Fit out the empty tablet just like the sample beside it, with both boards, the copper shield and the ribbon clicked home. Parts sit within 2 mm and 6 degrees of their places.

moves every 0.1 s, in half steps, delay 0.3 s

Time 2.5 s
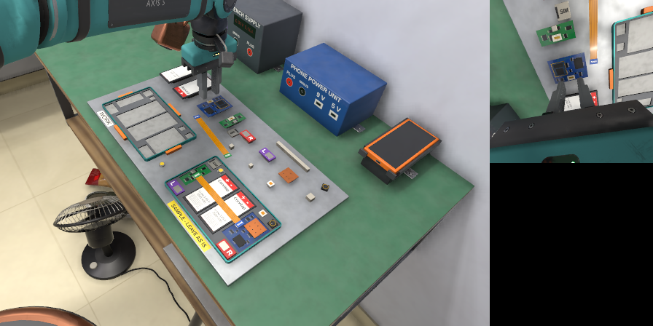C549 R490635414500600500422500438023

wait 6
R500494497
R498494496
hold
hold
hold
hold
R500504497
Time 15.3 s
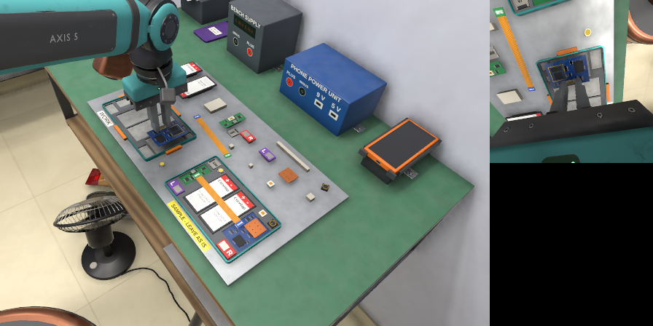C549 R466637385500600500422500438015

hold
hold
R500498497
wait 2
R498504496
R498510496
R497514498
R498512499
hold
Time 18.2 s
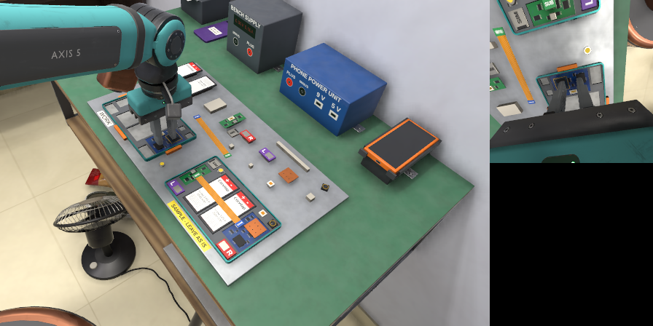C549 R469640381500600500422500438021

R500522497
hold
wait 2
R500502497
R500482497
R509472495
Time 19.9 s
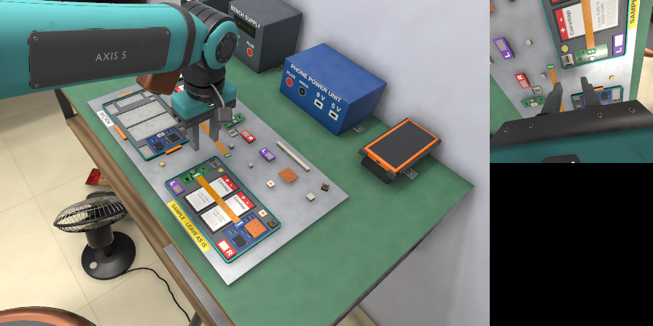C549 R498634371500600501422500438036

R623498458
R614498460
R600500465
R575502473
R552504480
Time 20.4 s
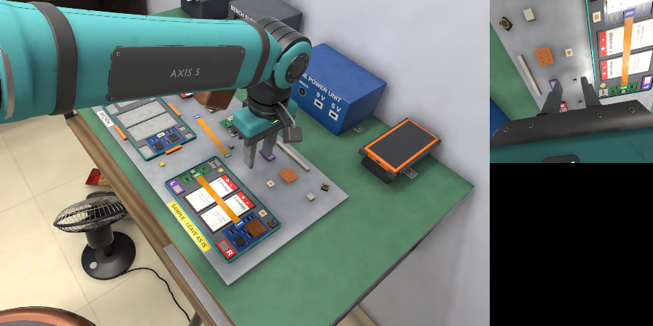C549 R522634364500600501422500438036

R529502490
hold
hold
R498498499
hold
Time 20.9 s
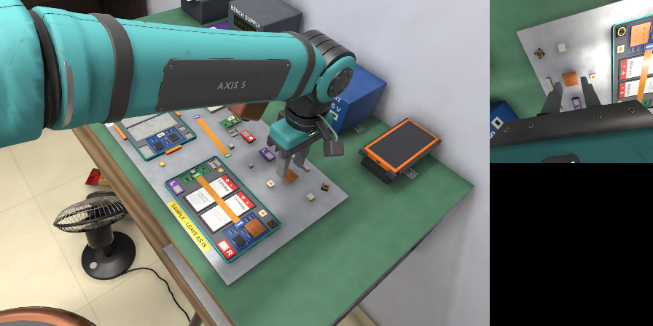C549 R533635360500600500422500438036

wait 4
R498504499
R500512497
R500518497
R500522497
R498518499
R498512499
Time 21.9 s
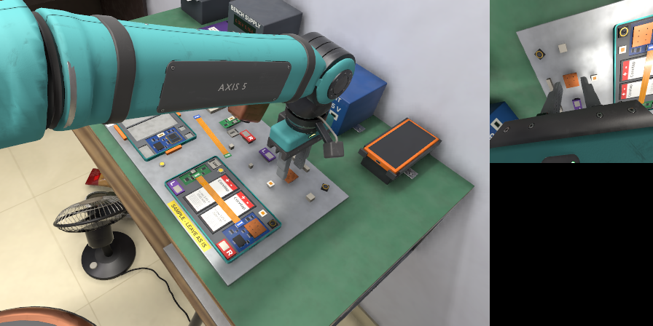C549 R533637360500600500422500438036

hold
hold
hold
R498498499500500500490
hold
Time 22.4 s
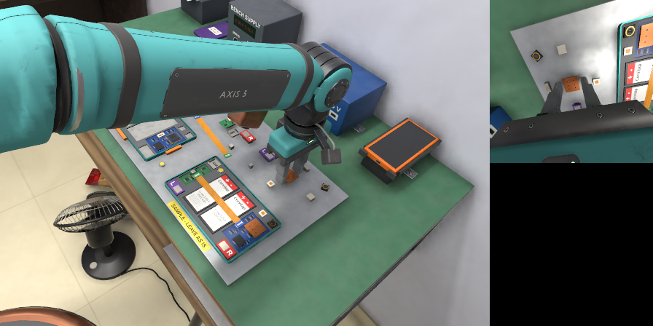C549 R533640360500600500422500438036

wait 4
R500488497
R498480499500500500497
R489472501
R477474507
R452476516
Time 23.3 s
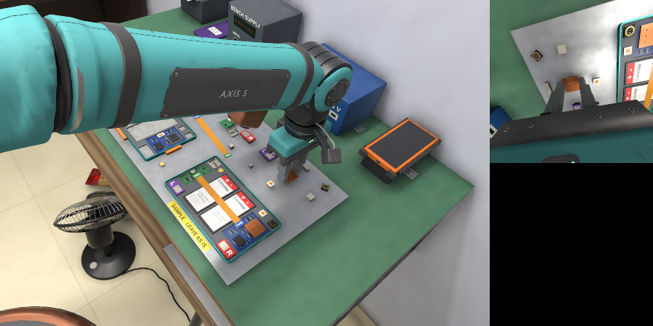C549 R533638360500600500422500438028

R432482525
R408486532
R393492538
R384496541
R380496543
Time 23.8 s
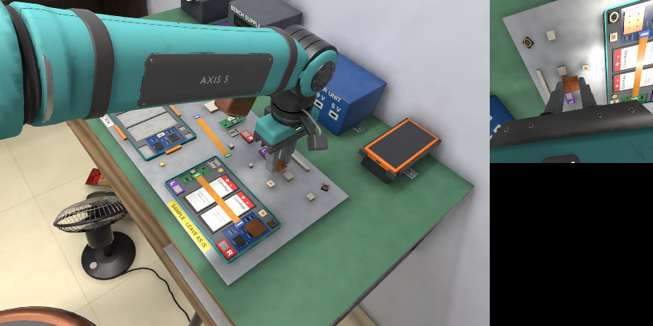C549 R521634365500600500422500438028

R379498545
R379498545
R380498543
R383498543
R392500537
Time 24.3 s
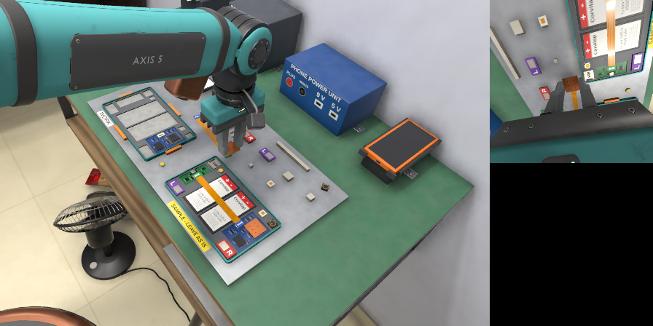C549 R498634373501600500422500438028

R404506534
R427510525
R449516516
R471514508
R488510503
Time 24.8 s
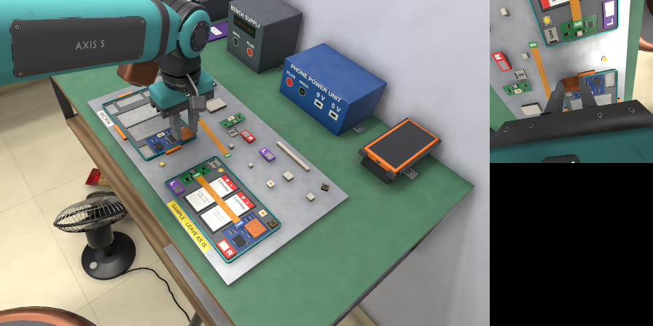C549 R475636382501600500422500438028

hold
hold
hold
hold
hold
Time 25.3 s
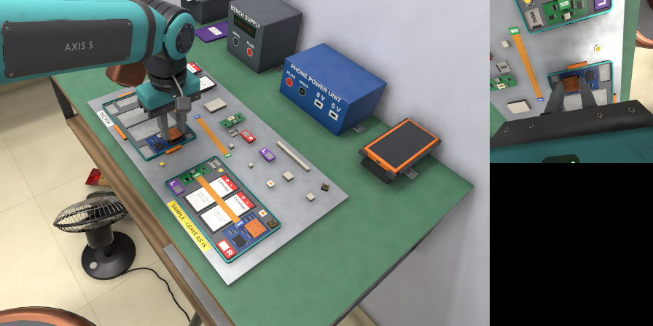C549 R473638383500600500422500438028

hold
hold
R498504499
R498510499
R498514499
R500512497
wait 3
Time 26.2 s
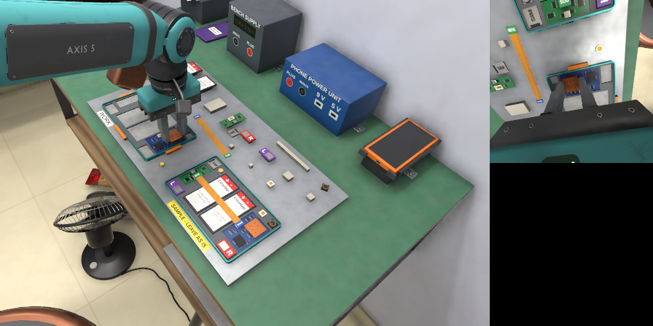C549 R473640383500600500422500438028

R498498499500500500505
hold
hold
hold
hold
hold
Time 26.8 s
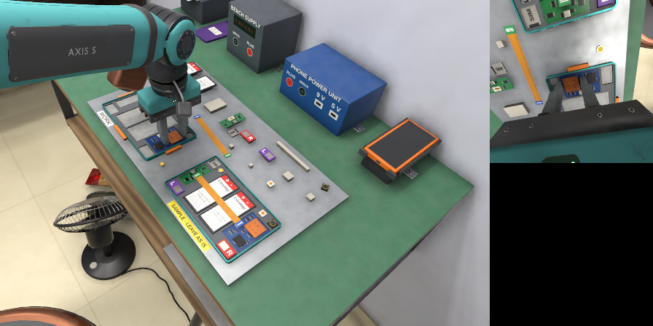C549 R473640383500600500422500438033

R498490496
R498482496
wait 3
R498496499500500500481
hold
hold
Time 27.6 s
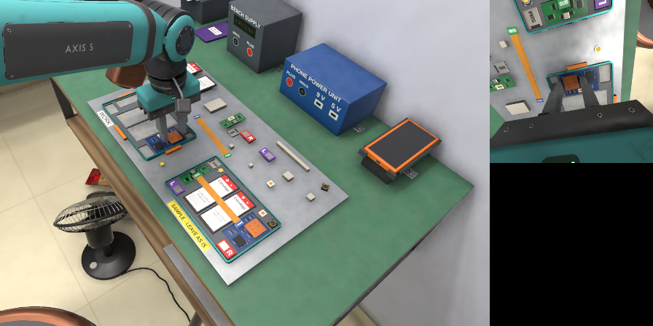C549 R473638383500600500422500438033

R500498497
hold
R500504497
R498508499
R498514499
R498516499
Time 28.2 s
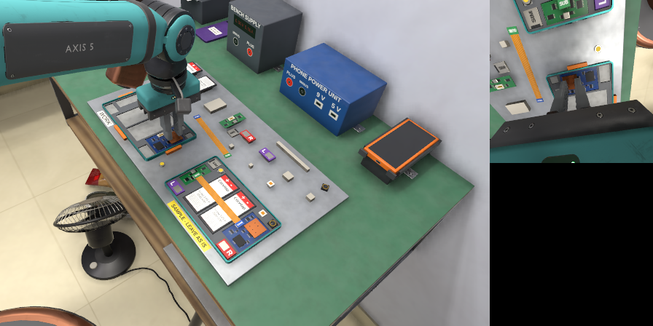C549 R473639383500600500422500438014

R500516497
R500520497
R500522497
R500524497
hold
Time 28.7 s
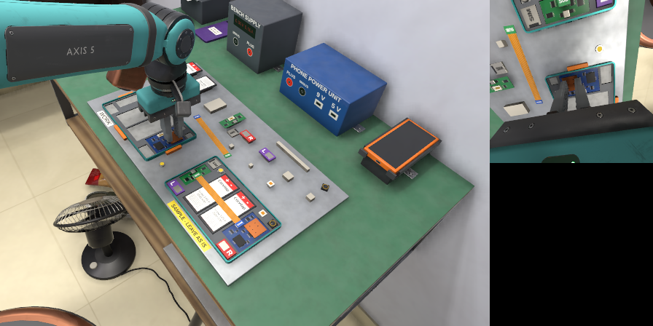C549 R473640383500600500422500438014

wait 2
R500502497
R501482498
R507470501
R516464505500500500509
R534466514
R553472524
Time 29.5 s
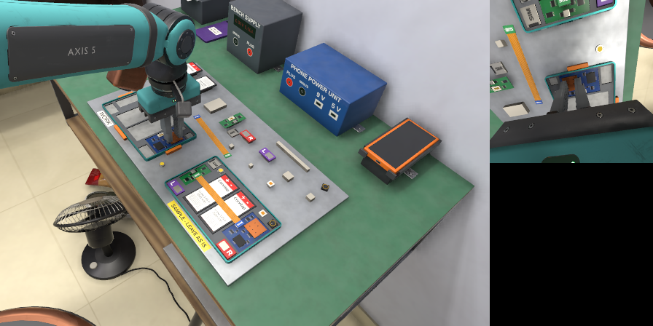C549 R473639383500600500422500438014

R571480533
R581488539
R589494543
R589498542
R584498539
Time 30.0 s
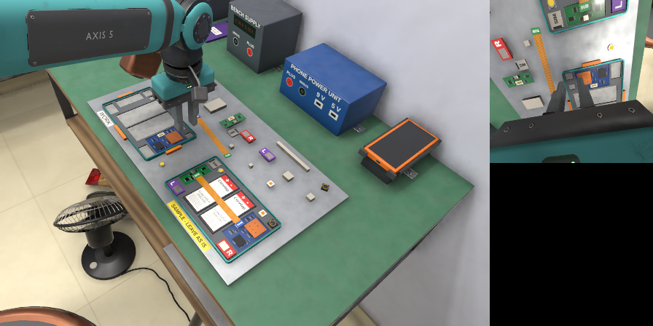C549 R485634389499600500422499438023

R574500533501500498500
R557502525
R539504516
R519500508
R508500503
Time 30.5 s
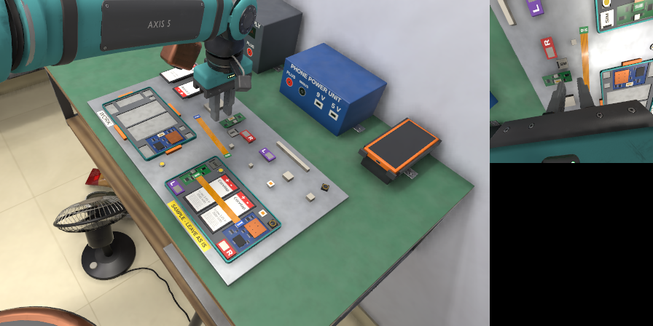C549 R500634396499600500422499438023

hold
hold
hold
hold
hold
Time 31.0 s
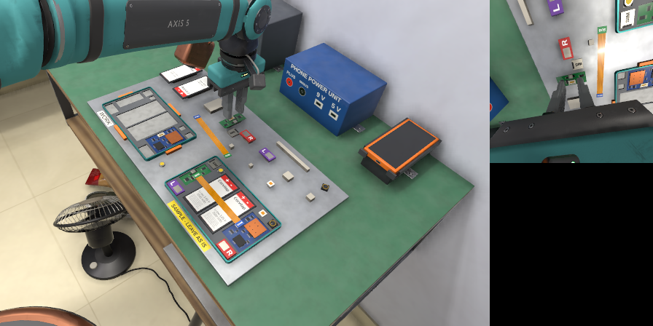C549 R504635398500600500422500438023

hold
hold
R498504496
R498510496
R497518498
R497520498
R497516498
R500510497
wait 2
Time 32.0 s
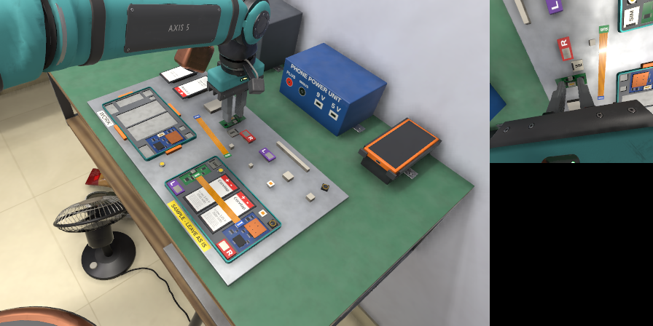C549 R504638398500600500422500438023

hold
R498498499500500500490
hold
hold
hold
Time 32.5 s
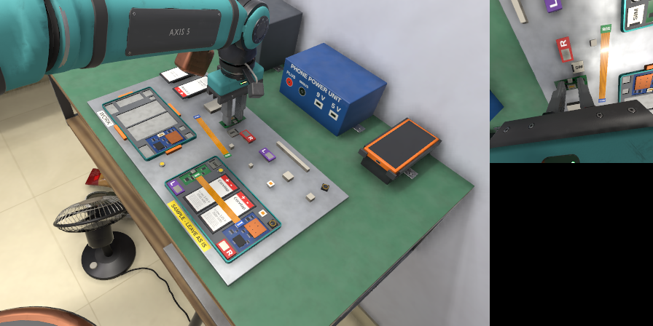C549 R504639398500600500422500438015

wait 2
R500488497
R497480498500502500500
R493474499500510500500
R484474500500520500500
R472478504500540500500
R458482507500560500500
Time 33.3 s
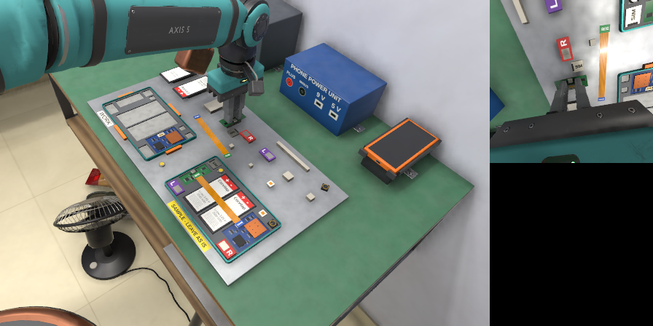C549 R503636398500600500420500440015

R446488511500580500500
R437494513500594500500
R431496513502602501500
R428496513502606500500
R427496512502608500500
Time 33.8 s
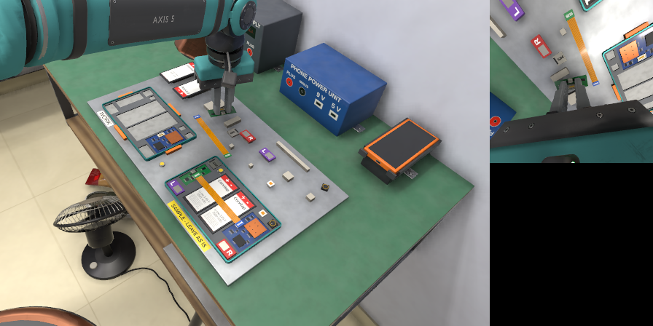C549 R494634401500600499401500486015

R427498513500608500500
R427498515500608500500
R428498514500608500500
R426496514500608500500
R427496514500610500500
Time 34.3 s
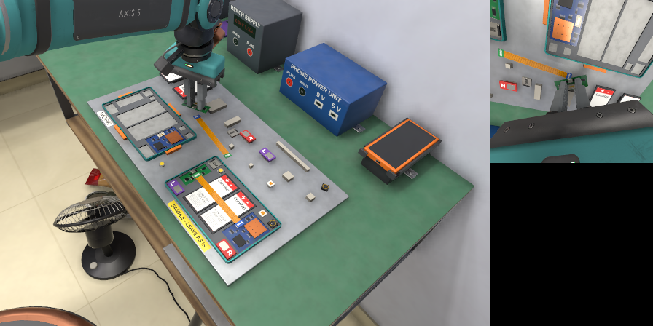C549 R479634404500600500420500560015

R426496515500610500500
R426498515500610500500
R428498515500608500500
R428498514500608500500
R429496513500608500500
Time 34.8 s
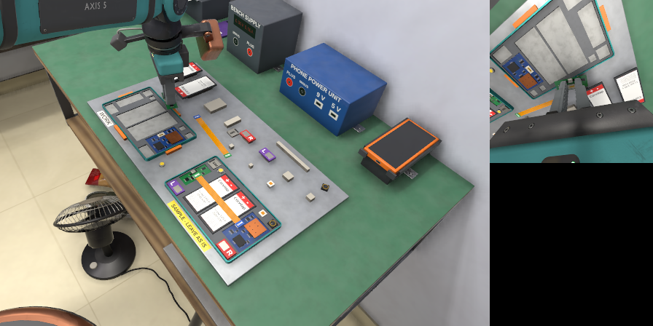C549 R465634407500600500480500598015

R429496514500606500500
R435500512501596502500
R443506510501584502500
R457512506501564502500
R471514506500544500500
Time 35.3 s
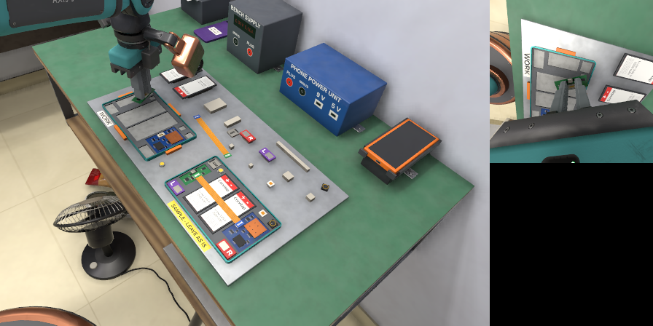C549 R450634410500600500554500584015

R483514503500524500500
hold
R497504497
R498498496500502500500
R500498497
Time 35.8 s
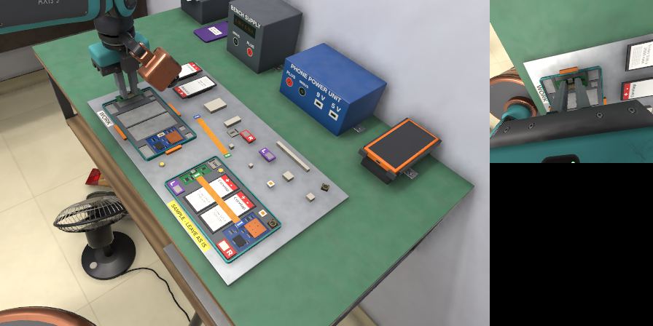C549 R444637412500600500578500563015

hold
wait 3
R498504499
R498510499
R498514499
R498510499
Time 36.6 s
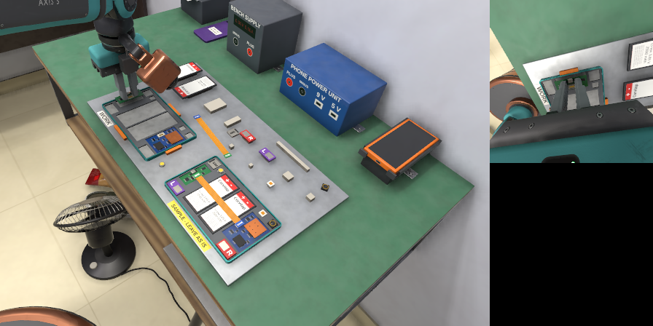C549 R444638412500600500578500562015

R500506497
hold
R500498497
R498496499500500500505
hold
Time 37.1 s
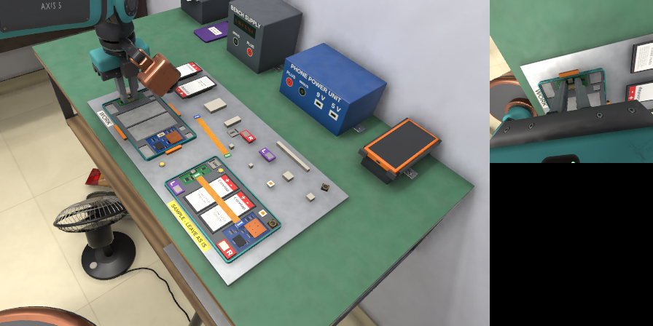C549 R444640412500600500578500562015

hold
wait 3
R500504497
R500512497
R500516497
R500520497
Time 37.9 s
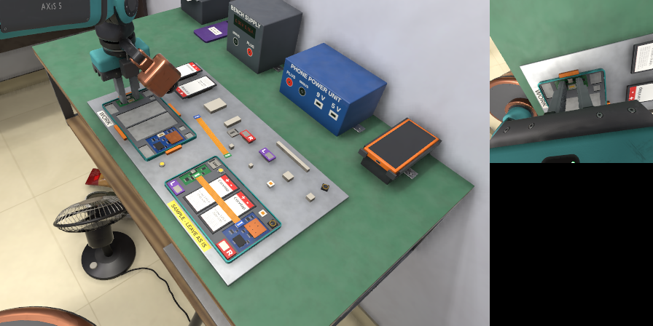C549 R444640412500600500578500562020

R500522497
R500522497
hold
hold
hold
R500500497
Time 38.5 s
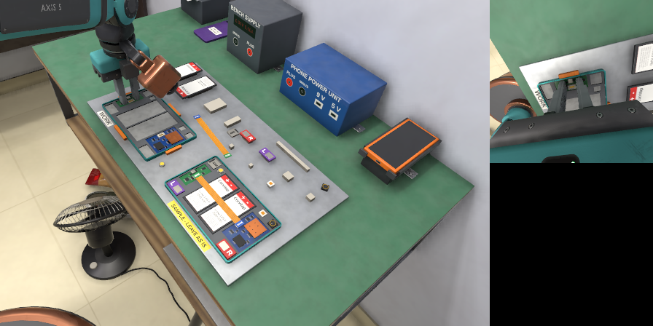C549 R444641412500600500578500562020

R501482496
R504470488
R510462475500498500500
R520464452500494500500
R534470432500490500500
R546480411500486500500
R552488398501484498500
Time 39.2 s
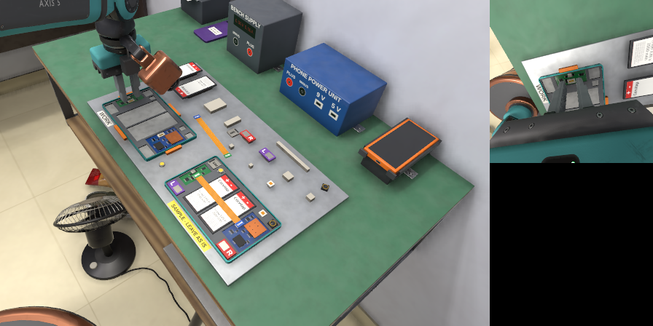C549 R447636407500600500577500564020

R556496387500482500500
R559496386500480500500
R560496383500482500500
R559498386499482499500
R553500396499484499500
